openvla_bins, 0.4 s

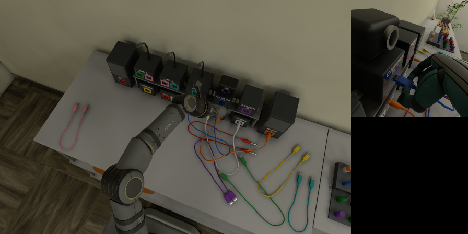R 171 -31 967, 22 -7 97, 92 34 -18, 6, tips 14 26 90, 15 50 92, 5 38 53. Base. Camera 1000, -1 -42 -91

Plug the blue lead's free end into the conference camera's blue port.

128 125 130 134 130 141 0 128 128 128 128 128 128 128 128 128 128 128 128
